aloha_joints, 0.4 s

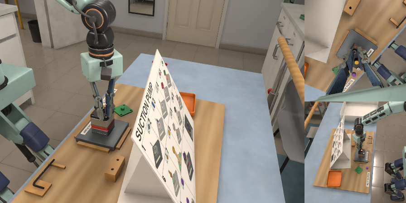R joints 25 23 27 103 -12 57 -132, 498 -28 129, 0 1 -100, -67 -74 -1, 14. Torso joints 279. Base. Camera 778 -587 569, -20 82 -54, 96 28 6
[0.442, 0.402, 0.468, 1.802, -0.202, 0.987, -2.301, 0.10, 0.279, 0.000, 0.000, 0.000]

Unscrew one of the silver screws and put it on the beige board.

[0.284, 0.385, 0.273, 1.793, -0.112, 0.982, -1.414, 0.10, 0.280, 0.000, 0.000, 0.000]
